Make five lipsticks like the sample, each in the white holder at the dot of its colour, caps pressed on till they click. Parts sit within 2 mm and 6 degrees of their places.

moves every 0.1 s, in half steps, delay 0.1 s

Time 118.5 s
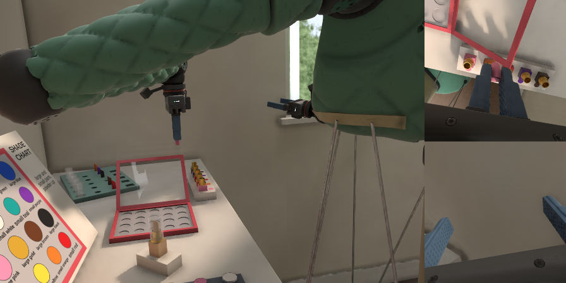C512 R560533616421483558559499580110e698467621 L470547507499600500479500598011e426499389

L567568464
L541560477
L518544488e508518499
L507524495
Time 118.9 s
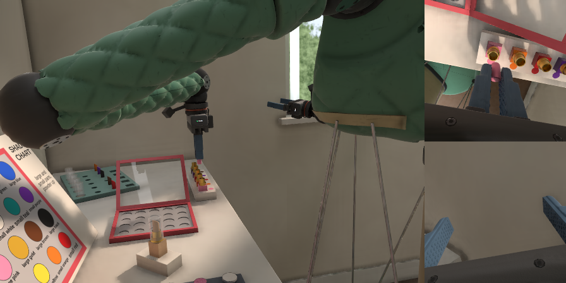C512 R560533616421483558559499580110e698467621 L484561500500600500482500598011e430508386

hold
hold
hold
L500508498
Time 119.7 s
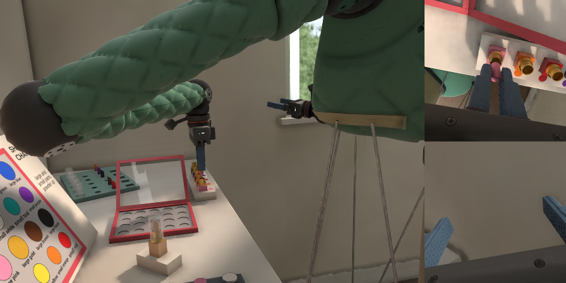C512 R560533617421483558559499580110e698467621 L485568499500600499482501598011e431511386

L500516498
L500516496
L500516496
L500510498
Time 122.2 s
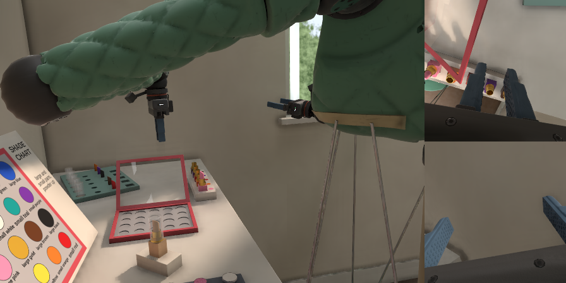C512 R560533617421483558560499580110e698467621 L451549524501600499468501595023e425500400

L414514560502492502500e499502556
L416516558502492502500e501504559
L414520560502490502500e502504563
L416522560502492502500e504504567
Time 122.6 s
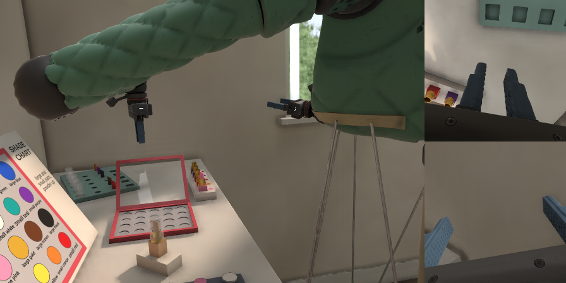C512 R560533617421483558560499580110e698467621 L432553538501600499462501593023e424500411

L416522560502492502500e506504571
L418524559502492502500e507504573
L416524558502492502500e511504578
L419524557502492502500e512500582
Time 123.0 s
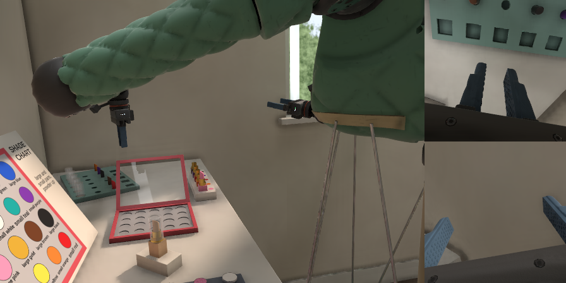C512 R560533617421483558560499580110e697467621 L413559552501600499456501590023e425500424

L418524559502492502500
L416526560502492502500
L418526559500492502500
L421530555
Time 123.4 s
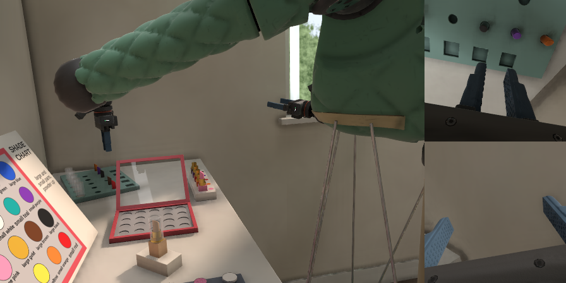C512 R560533617421483558560499580110e697467621 L394565566501600499451501587023e428500441

L429532552502498502500e539494611
L449530536e535494593
L470524518
L485514504
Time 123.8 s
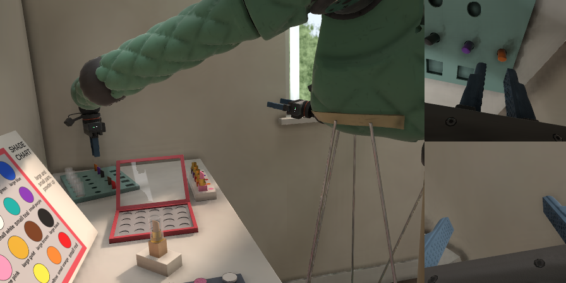C512 R560533617421483558560499580110e697466621 L381572576501600499449501586023e434498461

hold
L500498496
hold
hold
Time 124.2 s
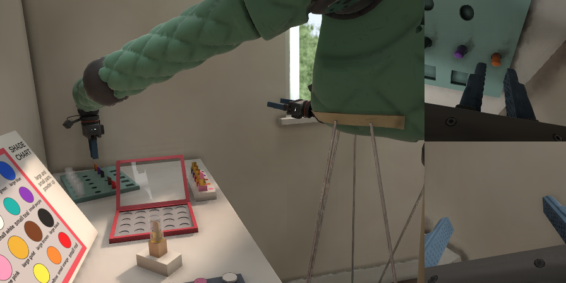C512 R560533616421483558560499580110e697466621 L379573576500600500449500586023e435499463

hold
L502496500
hold
L500496498
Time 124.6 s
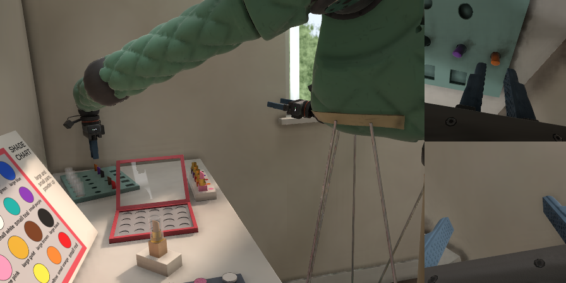C512 R560533617421483558560499580110e698466621 L380573577500600500449500586023e435499464

hold
hold
hold
L502520496
L500542496
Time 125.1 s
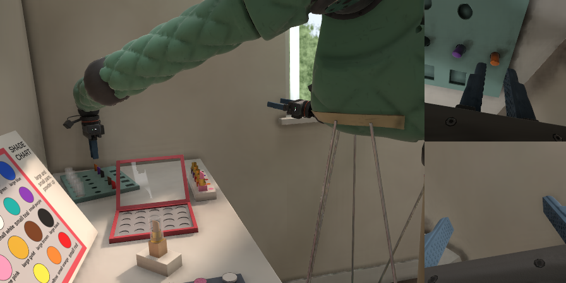C512 R560533617421483558559499580110e697466621 L379573577500600500449500586023e435499464

L500546496
L500534496
L502520496
hold
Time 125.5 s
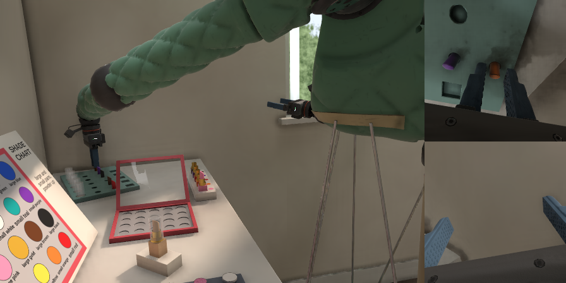C512 R560533617421483558560499580110e697467621 L379583577500600500449500586023e438503466

hold
L502496496500500500485
L502496498
hold
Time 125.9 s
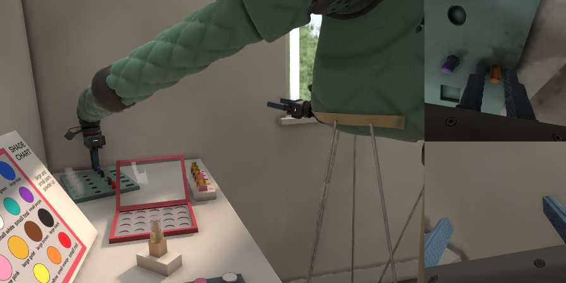C512 R560533616421483558559499580110e697466621 L379584576500600500449500586022e438503466

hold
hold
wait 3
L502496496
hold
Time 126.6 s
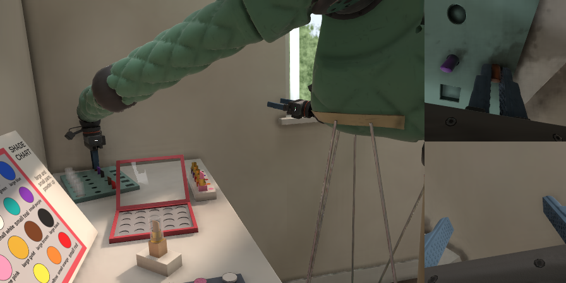C512 R560533617421483558560499580110e697467621 L379584577500600500449501586011e439503467

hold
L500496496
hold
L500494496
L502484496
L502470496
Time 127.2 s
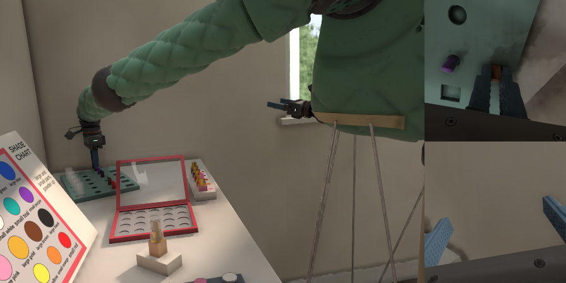C512 R560533617421483558560499580110e697467621 L379583576500600500449501586011e438503466

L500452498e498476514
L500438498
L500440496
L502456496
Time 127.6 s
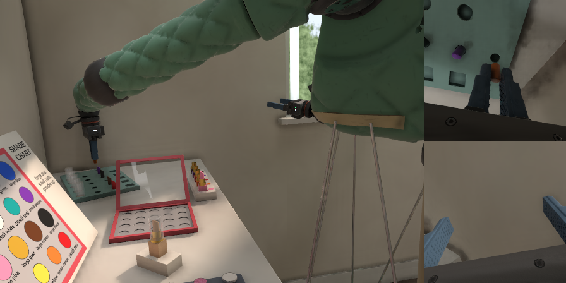C512 R560533617421483558559499580110e697466621 L379573576500600500449500586012e435499464

L502478498
hold
hold
hold
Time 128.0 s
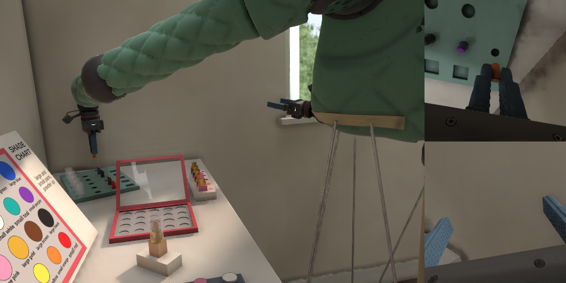C512 R560533617421483558560499580110e697466621 L379569577500600500449501586011e434497463

L523494491500504500500
L550490484500508500500
L575488479500508500500e490510465
L595486477500508500500
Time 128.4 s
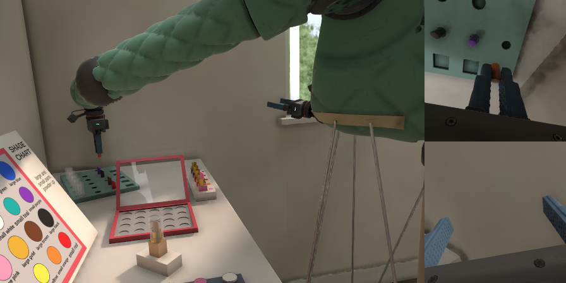C512 R560533617421483558559499580110e697466621 L387568575500600499453500588011e433498458

L602484476500508500500
L604484476500508498500
L606484476500508498500e497514473
L606486476500508498500e499512478
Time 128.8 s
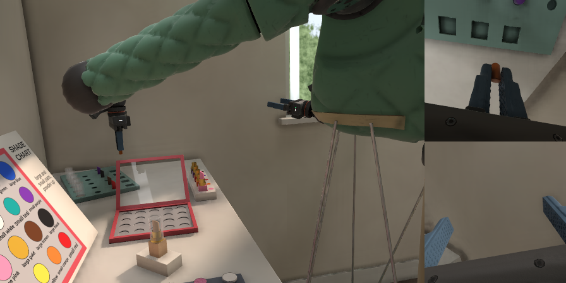C512 R560533616421483558559499580110e697466621 L409565570500600500458500591011e430501446

L606484474500508498500e500512484
L606484474500508498500e501512488
L604484470500508498500
L601486468498508498500
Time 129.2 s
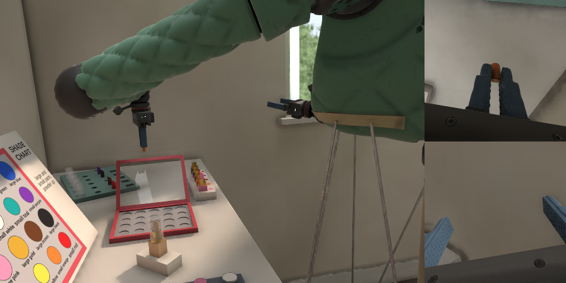C512 R560533617421483558559499580110e697467621 L432562565500600500464500593011e428503439

L601486464498510498500
L598484457500508500500e501510488
L597484449500508500500e500508482
L592484443500508498500e500510480
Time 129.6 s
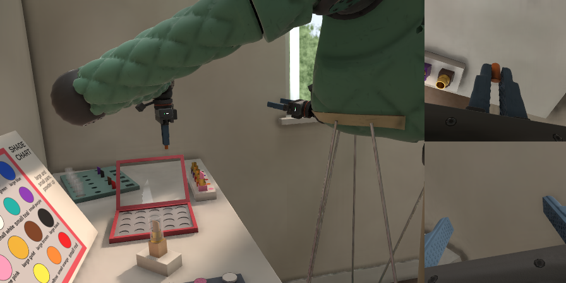C512 R560533617421483558559499580110e697467621 L454559557499600500470500595011e429506434

L585484434498508498500e499510472
L576484423498508500500e498508464
L561486415500508500500e496504449
L548488403500508498500e496502437
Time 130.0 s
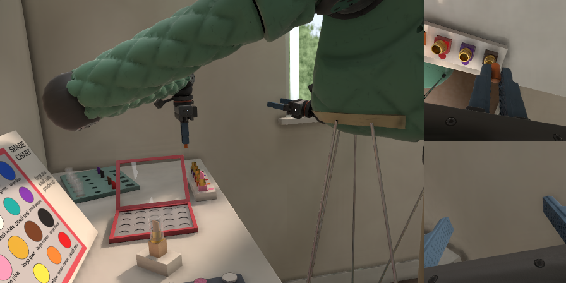C512 R560533617421483558559499580110e698467621 L472556542499600500476500597011e428507425

L537490398498508498500e494500429
L531498397498508498500e499500425
L526514402e503504424
L522528416500502500500
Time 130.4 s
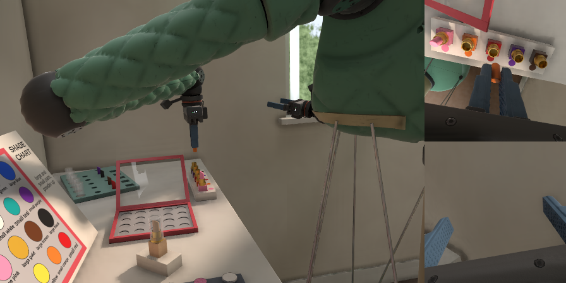C512 R560533616421483558559499580110e697467621 L480556520500600500482500598011e427507408

L515538443
L507534479
L503522494498500500500
L500506498
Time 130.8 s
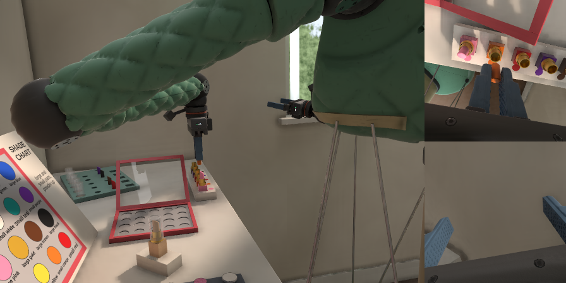C512 R560533616421483558560499580110e698467621 L483564511500600500482500598011e429510397

hold
hold
L500508496
L498520496
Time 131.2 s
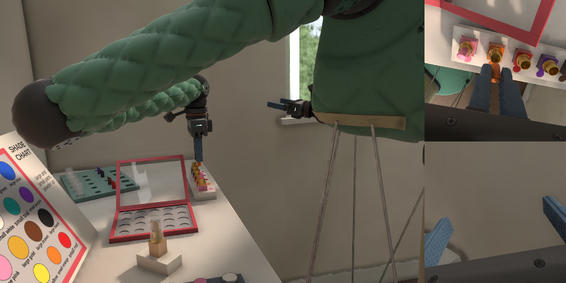C512 R560533617421483558559499580110e697467621 L483564511500600500482500598011e429510397

L498524498
L500522498
L502520498
L500516498
